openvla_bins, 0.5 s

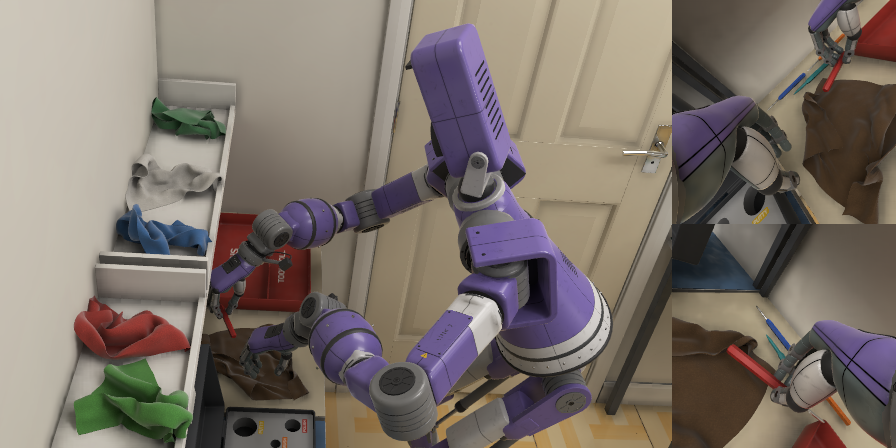R -254 197 1790, -17 82 55, -85 16 -50, 8, tips 16 35 124, 22 58 125, 4 56 126, -12 52 122. L -139 293 1614, -9 80 59, 97 21 -14, 27, tips 15 -26 125, 21 -68 126, 4 -68 126, -12 -68 122. Base. Camera 1305, 9 -80 -59

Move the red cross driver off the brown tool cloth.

94 100 160 122 147 153 0 128 128 128 128 128 128 128 128 128 128 128 128 128 128 128 128 128 128 73 128 128 128 128 128 128 128 128 128 128 128 128 128 128 128
